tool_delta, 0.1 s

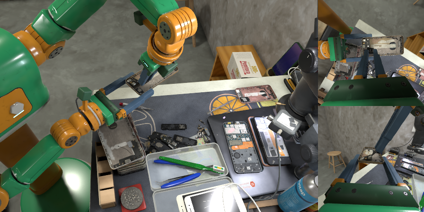R -35 504 448, 73 -2 68, 68 1 -73, 69. L -17 465 436, -25 92 31, 72 -4 70, 14. Camera 640, 3 80 60, 100 -4 0

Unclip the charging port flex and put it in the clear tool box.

R500500500500500500490 L506499487495500498498
